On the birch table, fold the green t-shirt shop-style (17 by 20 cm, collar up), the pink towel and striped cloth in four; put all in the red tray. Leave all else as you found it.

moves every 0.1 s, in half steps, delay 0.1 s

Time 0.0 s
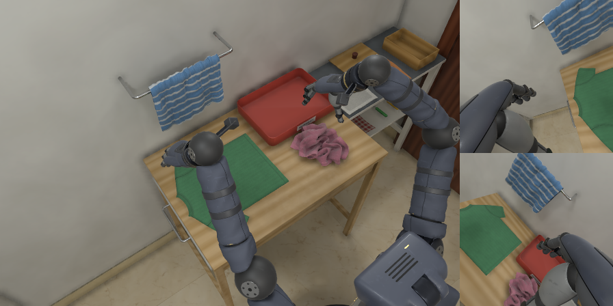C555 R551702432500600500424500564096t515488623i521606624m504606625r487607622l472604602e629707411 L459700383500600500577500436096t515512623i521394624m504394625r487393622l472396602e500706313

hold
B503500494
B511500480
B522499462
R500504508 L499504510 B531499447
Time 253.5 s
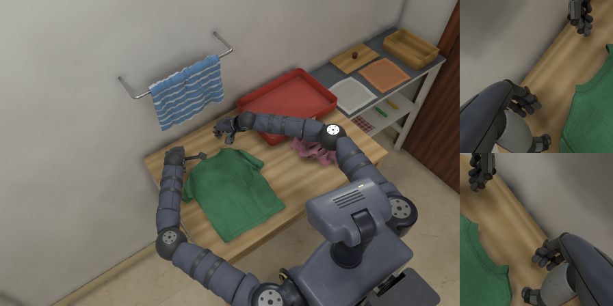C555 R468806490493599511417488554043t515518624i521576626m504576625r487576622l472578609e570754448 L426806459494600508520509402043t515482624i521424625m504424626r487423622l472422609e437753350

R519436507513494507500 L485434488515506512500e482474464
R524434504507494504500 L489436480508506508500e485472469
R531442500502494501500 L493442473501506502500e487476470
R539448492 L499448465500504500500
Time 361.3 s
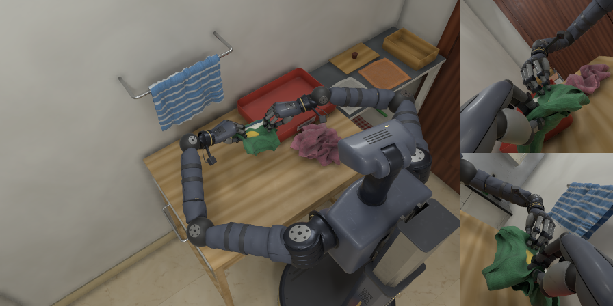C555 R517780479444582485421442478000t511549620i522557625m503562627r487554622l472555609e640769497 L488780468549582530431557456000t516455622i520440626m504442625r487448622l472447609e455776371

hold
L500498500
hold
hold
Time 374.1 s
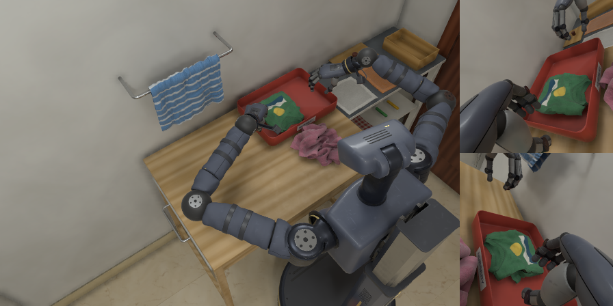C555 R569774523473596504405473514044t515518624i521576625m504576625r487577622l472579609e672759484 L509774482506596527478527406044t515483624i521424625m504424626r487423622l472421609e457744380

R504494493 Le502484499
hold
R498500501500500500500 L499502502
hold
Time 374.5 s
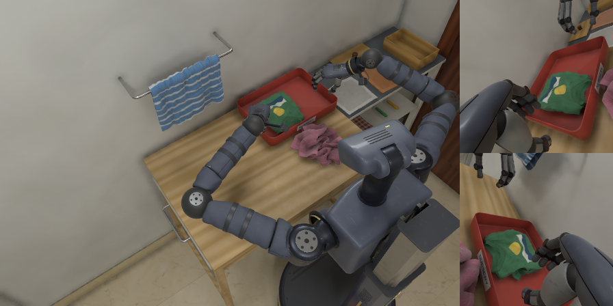C555 R570773521474597504405474518044t515518624i521576625m504576625r487577622l472579609e673759484 L510773480504597526482526405044t515483624i521424625m504424626r487423622l472421609e457742380

B499500500
B492500498
B479500496
R503498495 B464500493
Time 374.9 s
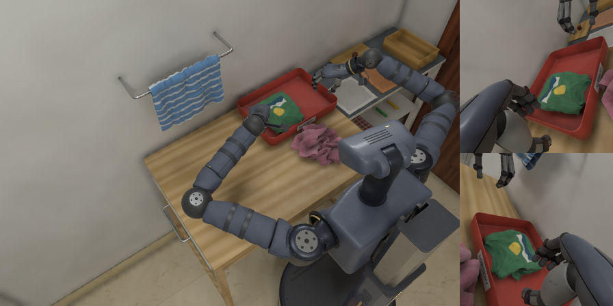C555 R572773519475597504405474519044t515518624i521576625m504576625r487577622l472579609e675759480 L512773479505597525482526405044t515483624i521424625m504424626r487423622l472421609e459742377

B452500490
B444501488
L501498496500500500500 B440501487
L500500500 B442501489
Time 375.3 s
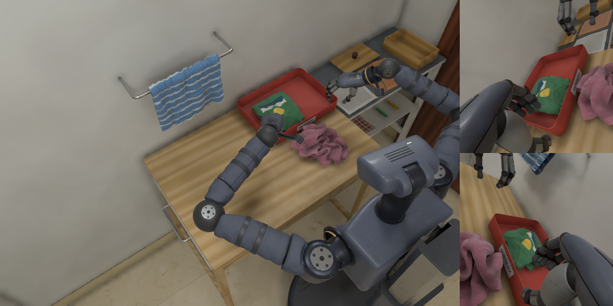C555 R591773500474596506406474522044t515518624i521576625m504576625r487577622l472579609e692759459 L529773461506597526478526406044t515483624i521424625m504424626r487423622l472421609e472742363

B449500491
B459500493
B472500495
B487500497
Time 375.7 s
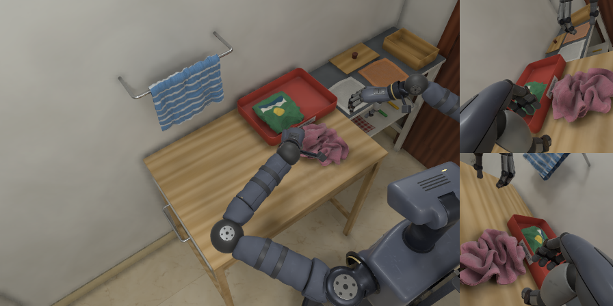C555 R603772485474596506406473523044t515518624i521576625m504576625r487577622l472579609e704759441 L541772448506596526477526406044t515483624i521424625m504424626r487423622l472421609e482742350

hold
hold
hold
hold
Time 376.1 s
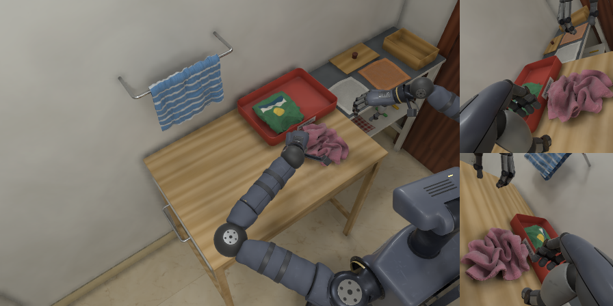C555 R604773485475597506406474524044t515518624i521576625m504576625r487577622l472579609e704759441 L542773448506597525477526406044t515483624i521424625m504424626r487423622l472421609e482742350

hold
hold
hold
R486500498499494498500 L493500494
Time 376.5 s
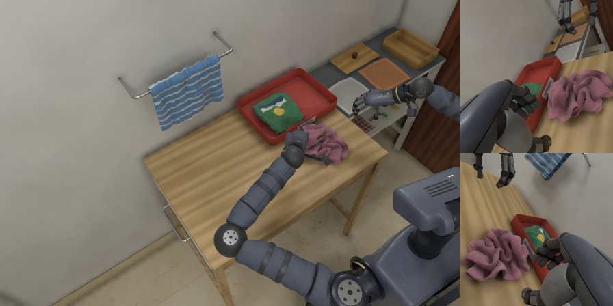C555 R604773485475597506406474524044t515518624i521576625m504576625r487577622l472579609e704759441 L542773447506597525477526406044t515483624i521424625m504424626r487423622l472421609e482742350

R474500497499490498500 L489498487502502501500
R466500497499488498500 L484498483502502499500
R465500499499488498500r500499500 L482500483502502499500
R463500499499486498500 L482498481
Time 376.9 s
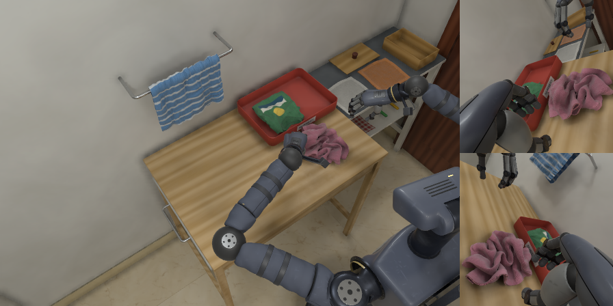C555 R598773484476597503404476516044t515518624i521576625m504576625r487577622l472579609e698759446 L539772444507596527476528407044t515483624i521424625m504424626r487423622l472421609e480743346

R462500496499484496500t500501500l500499500 L481498478502502501500
R456502495499482496500i500499500m500499500 L479498478502504499500
R452504496499482496500i500500501r500499500 L476500475
R447506496499482496500i500499500 L472498472502504499500
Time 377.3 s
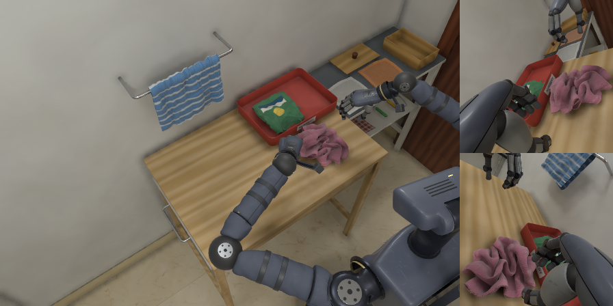C555 R590773483478598499403478506043t515518624i521576625m504576625r487576622l472578609e688760451 L535772440508596528474529408044t515483624i521424625m504424626r487423622l472421609e478745339

R445506496499480496500t500501500i499500500l500499500 L471496470502504499500
R441508495502478494500i500499500m500499500 L469496467502504499500
R439508494502476494500 L467498467502504499500
R436510493503476495500e429492517 L464498464504504499500
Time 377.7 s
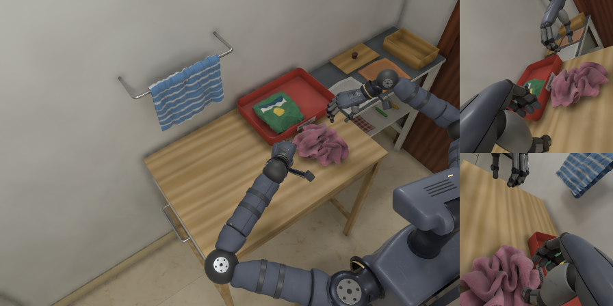C555 R578775483483598496402483491041t515519624i521575625m504575625r487576622l472577609e673760456 L529771434509595529472531409044t515483624i521424625m504424626r487423622l472421609e476748329

R434512493503476497500i500499500 L463498461505504497500e495506441
R432516490505474497500 L461496459505504497500
R428518489507474496500 L459494458504506499500
R424528488514472495500 L458498456502506499500
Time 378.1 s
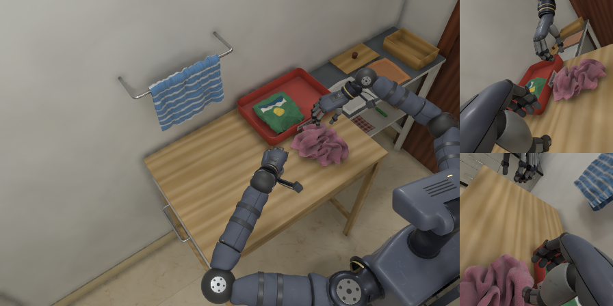C555 R562778481487599496406487470040t515519624i521574626m504575625r487575622l472577609e656759459 L520771425512594533469535412044t515483624i521424625m504424626r487423622l472421609e475750316

R421534487518470496500 L455498457503506497500
R421544485522470495500 L456496455505506497500
R424548484524470496500 L456496455504506499500
R433550487523474498500 L458496456504504499500
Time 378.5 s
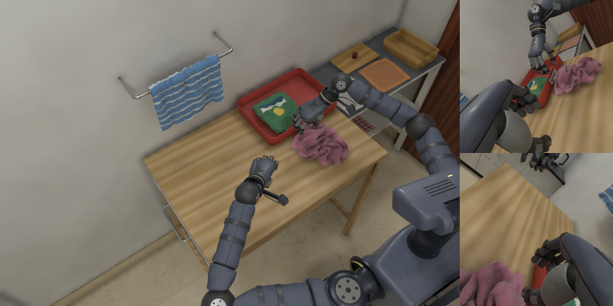C555 R545787479490599508415496448040t515519624i521574626m504575625r487575622l472577609e637760457 L510770416515592535466538414044t515483624i521424625m504424626r487423622l472421609e476753303

R447550490521480499500 L459496458504504499500
R467548493515488500500 L461496459502504499500
R483542495508492500500e486508496 L463496461502506499500
R494536500e496508499 L464498464503506497500
